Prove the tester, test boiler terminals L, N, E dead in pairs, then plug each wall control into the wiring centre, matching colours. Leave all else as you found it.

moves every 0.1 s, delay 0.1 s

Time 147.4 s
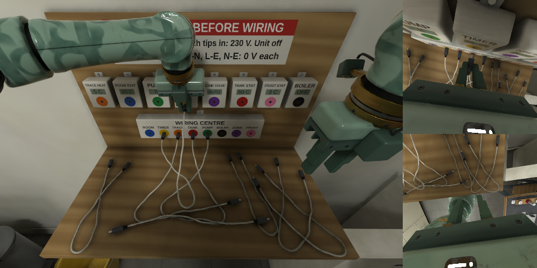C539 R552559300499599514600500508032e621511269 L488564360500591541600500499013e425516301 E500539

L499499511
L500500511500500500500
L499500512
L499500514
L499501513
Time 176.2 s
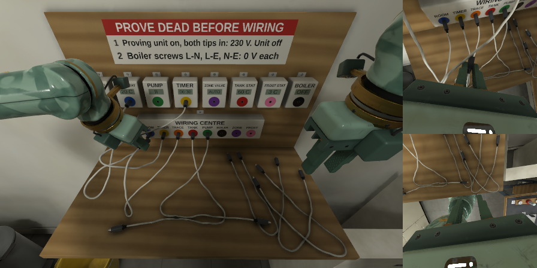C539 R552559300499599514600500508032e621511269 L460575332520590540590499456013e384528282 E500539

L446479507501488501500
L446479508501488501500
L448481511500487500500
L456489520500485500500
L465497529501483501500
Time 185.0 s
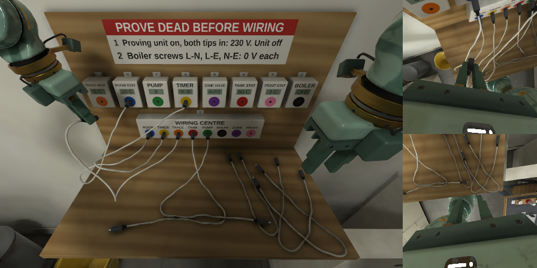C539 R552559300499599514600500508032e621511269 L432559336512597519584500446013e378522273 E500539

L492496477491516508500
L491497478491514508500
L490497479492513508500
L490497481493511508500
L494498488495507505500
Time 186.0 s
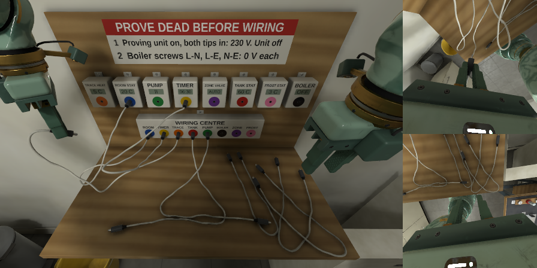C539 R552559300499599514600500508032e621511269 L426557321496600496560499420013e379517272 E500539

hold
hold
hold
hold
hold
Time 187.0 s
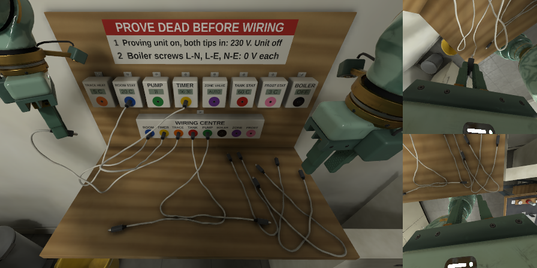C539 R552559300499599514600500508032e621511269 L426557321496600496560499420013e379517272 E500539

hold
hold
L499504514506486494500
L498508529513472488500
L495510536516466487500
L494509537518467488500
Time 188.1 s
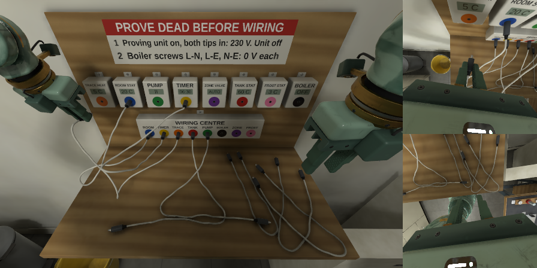C539 R552559300499599514600500508032e621511269 L423563347507591542599500484013e374527269 E500539

L499503529507490499500e509500513
L499502516504495500500e505498506
L499500505502498500500
hold
hold
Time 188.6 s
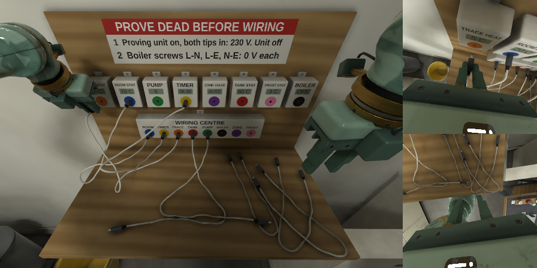C539 R552558299499599514600500508032e621511269 L422564359501586552600500499013e378527274 E500539

hold
hold
hold
hold
L501500504501499500500
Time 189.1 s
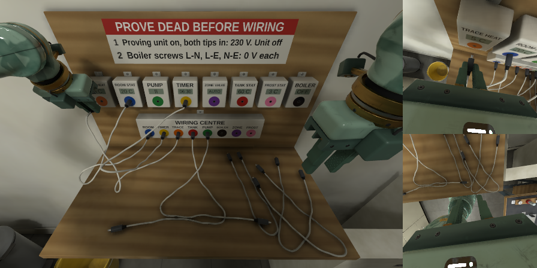C539 R552558299499599514600500508032e621511269 L422564359501586552600500499013e378527274 E500539

L501500509502499500500
L500499510502499500500
L500499510502499500500
L500499510
L500500511
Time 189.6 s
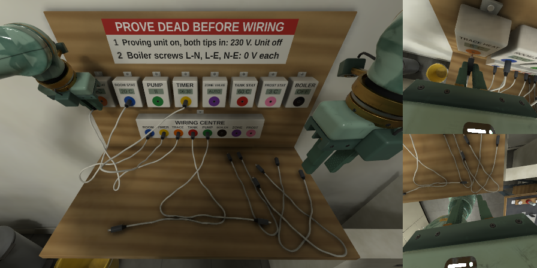C539 R552558299499599514600500508032e621511269 L423564363500584554600500501013e379527276 E500539

L500500512
L500500513
L500500511
hold
hold
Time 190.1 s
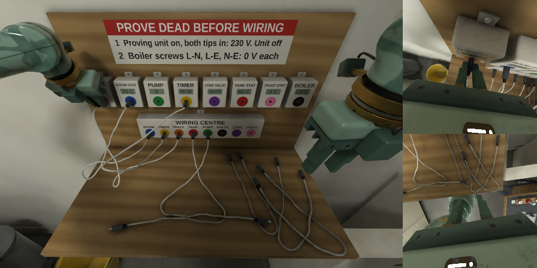C539 R552558300499599514600500508032e621511270 L423564368500585553600500500013e382527280 E500539

hold
L500500504501500500500
L500499501500500500515
L500499500
hold
hold
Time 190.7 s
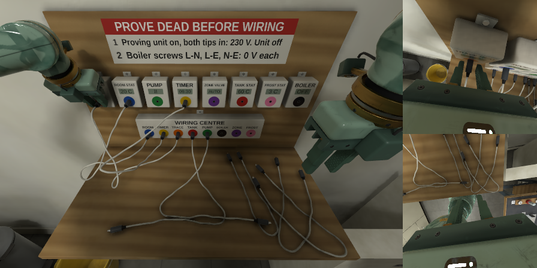C539 R552558299499599514600500508032e621511269 L423564367500585553600500500028e381527278 E500539

L500497497501500500503
L500489490
L503480482500501500500
L516482474499507500500
L531493471499513500500
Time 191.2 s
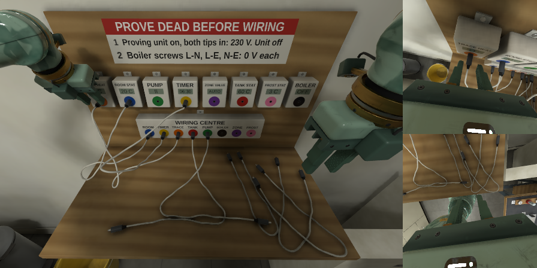C539 R552558299499599514600500508032e621511269 L424559361501585553600500499031e380526276 E500539

L544507472499518500500
L551516474498521500500
L553520474498523500500
L554521473498523500500e509504512
L554521472498523500500
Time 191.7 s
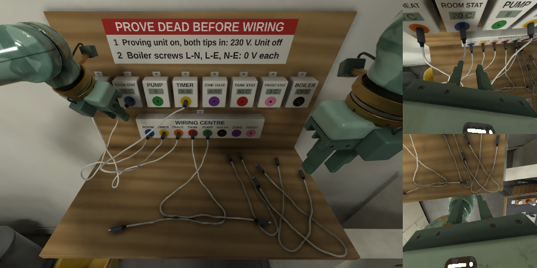C539 R552558299499599514600500508032e621511269 L449565346519586548593500463031e380527277 E500539

L555521472499523501500
L554521473499523501500
L554522473498524500500
L553521474498523500500
L555521474499523501500
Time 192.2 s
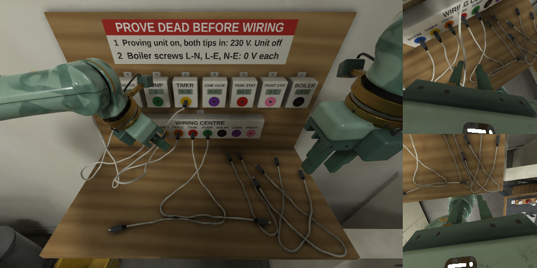C539 R552559300499599514600500508032e621511269 L477577332535588533569500428031e389530287 E500539

L555521475499524501500
L554521476499524501500
L554521476499524500500
L553521477500523500500
L553521477500523501500
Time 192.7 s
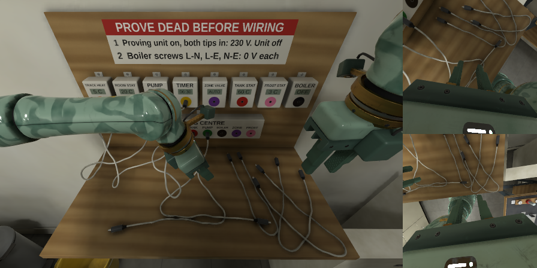C539 R552559300499599514600500508032e621511269 L507588319543589514531500405031e409538300 E500539

L552521477500523501500
L552522477500523501500
L549523478500522501500
L538527483500517501500
L525532489501511500500
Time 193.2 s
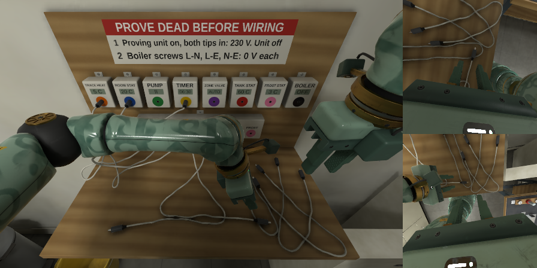C539 R552559300499599514600500508032e620511269 L534601307542591495490499401031e436548306 E500539

L513535495501506500500
L504533499
L500521500
hold
hold
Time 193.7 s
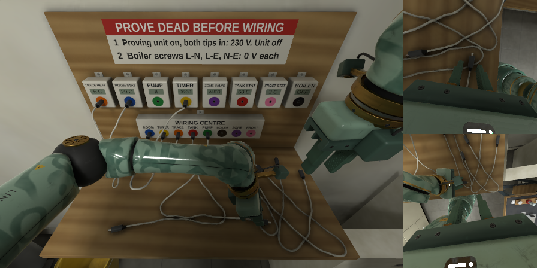C539 R552559300499599514600500508032e621511269 L539615305541591492482500402031e444559304 E500539

hold
hold
hold
hold
hold
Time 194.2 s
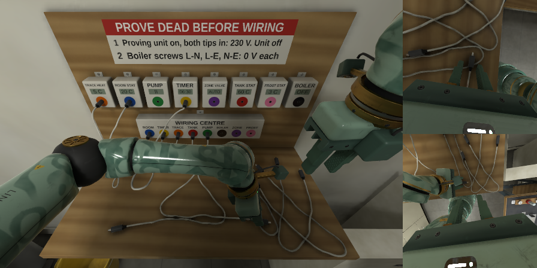C539 R552559300499599514600500508032e621511269 L539615305541591492482500402031e444559304 E500539

hold
hold
hold
hold
L508500498500497500492
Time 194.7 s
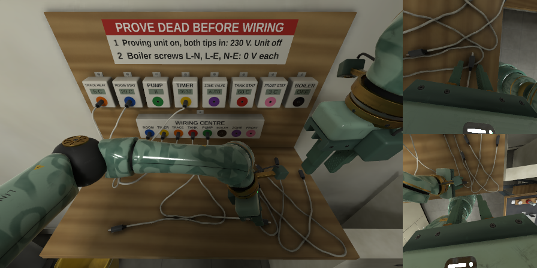C539 R552559300499599514600500508032e621511269 L539615305541591492482500402031e444559304 E500539

L515501496500495500490
L514504495500495500500
L509508497
L504511498
L502511499
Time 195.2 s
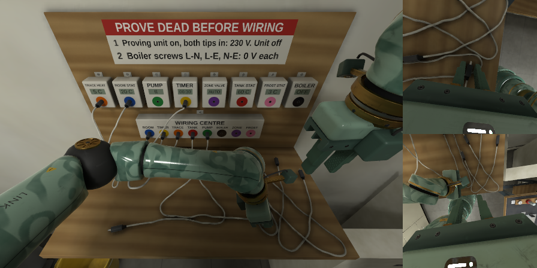C539 R552559300499599514600500508032e621511269 L545618303542591495488500401021e449560304 E500539

L501507500
hold
L496500500
L492500500
L490500501
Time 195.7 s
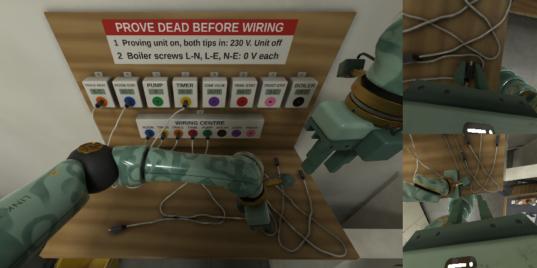C539 R552559300499599514600500508032e621511269 L544621303542591495488500401021e449562303 E500539

L490499501
hold
L498500500
hold
hold
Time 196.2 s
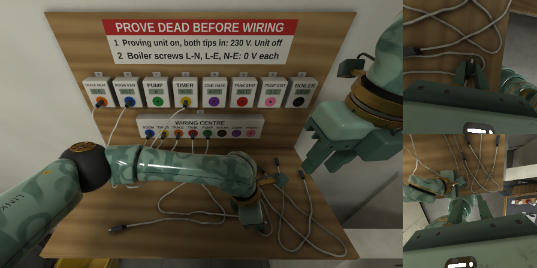C539 R552559300499599514600500508032e621511269 L541620304542591495488500401021e446562304 E500539

L500500500500499500479
hold
hold
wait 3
L500499499
L502497499
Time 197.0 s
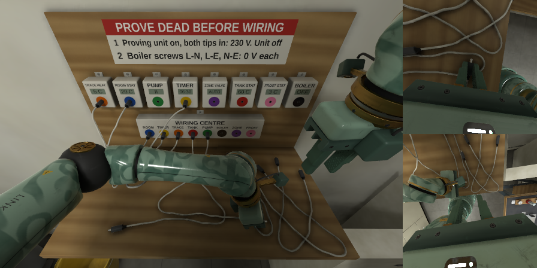C539 R552559300499599514600500508032e621511269 L541621304542591495489500401013e446562304 E500539

L505496499
L507499499
L507502499
L504502499
L501500499500500500510
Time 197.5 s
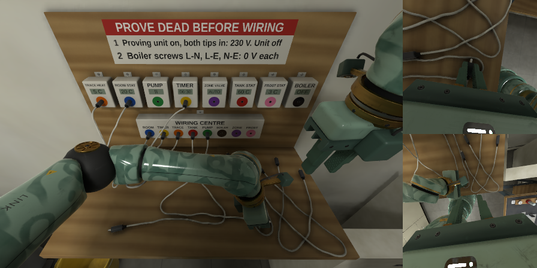C539 R552559300499599514600500508032e621511269 L544620304542591495489500401013e448562303 E500539

L500499499500500500509
hold
L500500500
hold
hold
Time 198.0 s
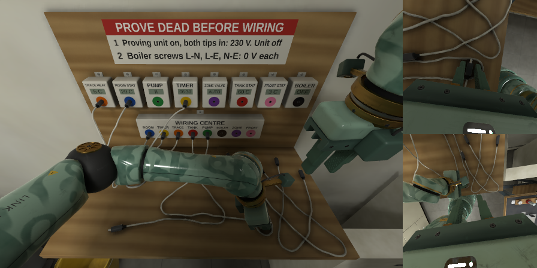C539 R552559300499599514600500508032e621511269 L544620303542591495489500401022e449562303 E500539

L499499500
L495500500
L492500500
L494500500
hold
hold
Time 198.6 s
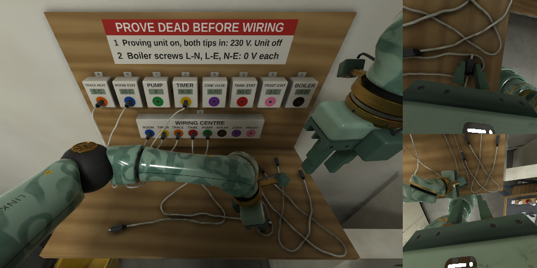C539 R552559300499599514600500508032e621511269 L542620304542591495489500401022e447562303 E500539

L498500500
L495501500
L496501500
hold
L499501500500501500478
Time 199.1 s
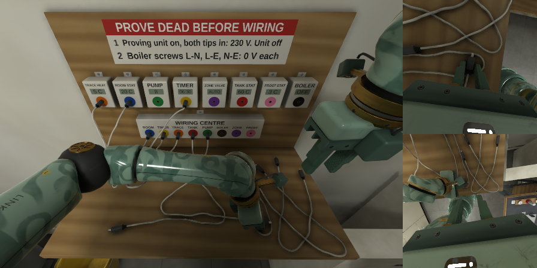C539 R552559300499599514600500508032e621511269 L541621304542591495489500401022e445562304 E500539

hold
hold
hold
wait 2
L489495501
L479488503500499500500
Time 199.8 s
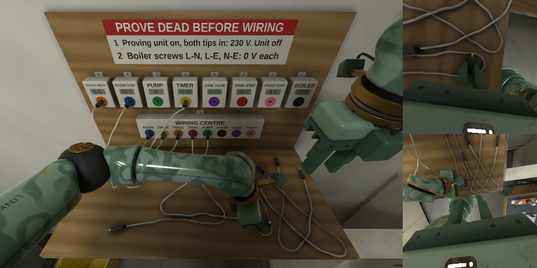C539 R552559300499599514600500508032e621511269 L540621304542590495488500401012e445562304 E500539

L476480507500496500500
L480476513500491500500
L490470524500481500500
L498464533500471500500
L495460536500466500500
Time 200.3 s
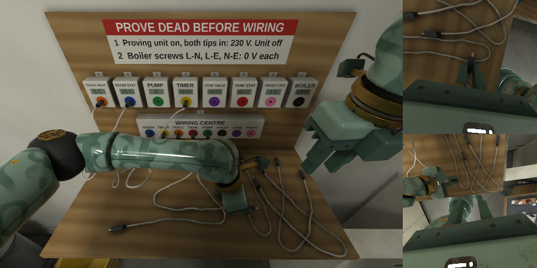C539 R552559300499599514600500508032e621511269 L531610310543590502504500400012e435554305 E500539

L487459534500466499500
L473462527500470499500
L462465520500474500500
L454468515500477500500
L451471511500479500500
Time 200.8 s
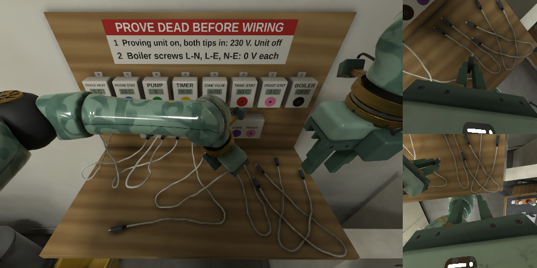C539 R552559300499599514600500508032e621511269 L520590327536590526558500419012e428536306 E500539

L450472510500480500500
L449472509500480500500
L448472509500480501500
L448472509500480501500
L449472510500480501500
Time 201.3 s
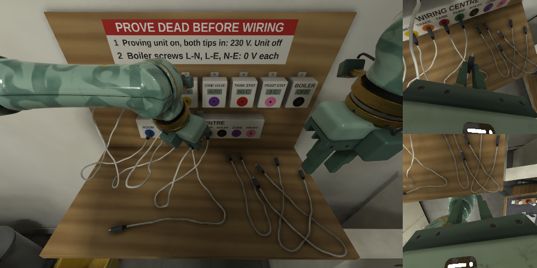C539 R552559300499599514600500508032e621511269 L493574332525589538584500446012e409522298 E500539

L451475512500479500500
L458484522500477500500
L467495532500476501500
L479502536500480501500
L488503536500486501500
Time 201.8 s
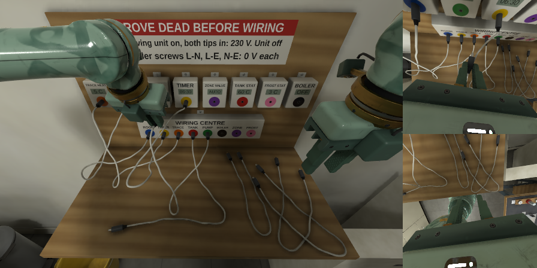C539 R552559300499599514600500508032e621511269 L470564343508589545599499485012e399515290 E500539

L495503534500492501500
L498502530
L500501518
hold
hold
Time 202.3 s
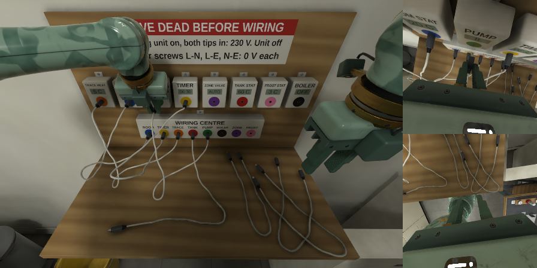C539 R552559300499599514600500508032e621511269 L467565359500589546600500499012e405517294 E500539

hold
hold
hold
hold
hold
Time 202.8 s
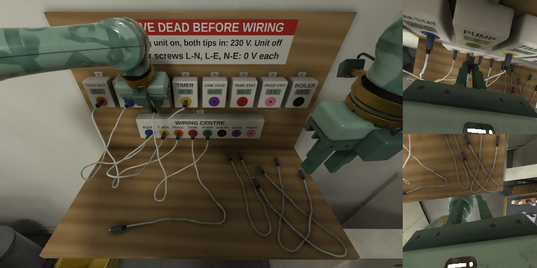C539 R552559300499599514600500508032e621511269 L467565359500589546600500499012e405517294 E500539

hold
hold
hold
hold
L499500504
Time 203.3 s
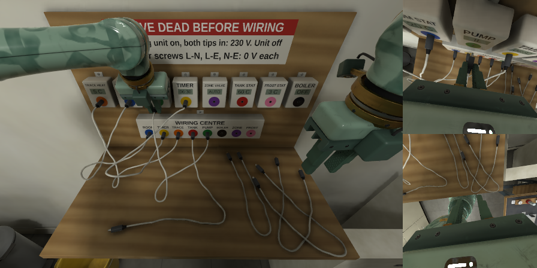C539 R552559300499599514600500508032e621511269 L467565359500589546600500499012e405517294 E500539

L498500508500500499500
L499500509
L499500510
L500499511500501500500
L500499512
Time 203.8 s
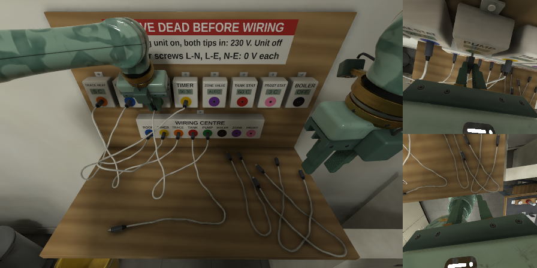C539 R552559300499599514600500508032e621511269 L466565363501589545600500498013e407518296 E500539

L500500516
L499500517
L499501516
hold
hold
